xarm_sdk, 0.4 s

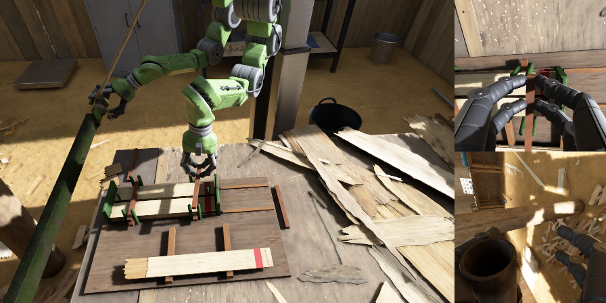R 611 -14 818, 87 4 -50, -50 -2 -87, 73, tips 18 -46 147, 18 42 146, -18 42 146, -18 -45 146. L 328 435 832, 9 -3 -100, -94 32 -10, 7, tips 18 12 146, 18 -11 146, -18 -12 146, -18 11 146. Base. Camera 413 994 1438, -21 -69 -69, -95 30 0
right.set_servo_cartesian([611.0, -14.1, 817.9, -119.8, 0.0, -87.6])
right.set_gripper_position(490)
right.move_thumb(18.4, -46.2, 146.6)
right.move_index(18.4, 42.4, 146.4)
right.move_middle(-18.4, 42.4, 146.4)
right.move_ring(-18.4, -44.9, 145.9)
left.set_servo_cartesian([327.8, 435.5, 832.4, -174.3, -0.1, -108.5])
left.set_gripper_position(49)
left.move_thumb(18.4, 11.7, 146.3)
left.move_index(18.4, -11.5, 146.1)
left.move_middle(-18.4, -11.9, 145.8)
left.move_ring(-18.4, 11.5, 145.8)
base.move(0.0, 0.0, 0.0)

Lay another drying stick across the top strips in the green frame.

right.set_servo_cartesian([610.8, -14.7, 812.4, -119.8, 0.0, -87.7])
right.set_gripper_position(482)
right.move_thumb(18.4, -44.9, 146.8)
right.move_index(18.4, 42.8, 146.5)
right.move_middle(-18.4, 42.8, 146.4)
right.move_ring(-18.4, -43.0, 146.1)
left.set_servo_cartesian([340.1, 419.3, 826.7, -174.3, 0.1, -103.2])
left.set_gripper_position(0)
left.move_thumb(18.4, 3.5, 143.0)
left.move_index(18.4, 1.2, 140.3)
left.move_middle(-18.4, -1.1, 141.7)
left.move_ring(-18.4, -0.2, 141.1)
base.move(-0.2, -0.1, 0.0)
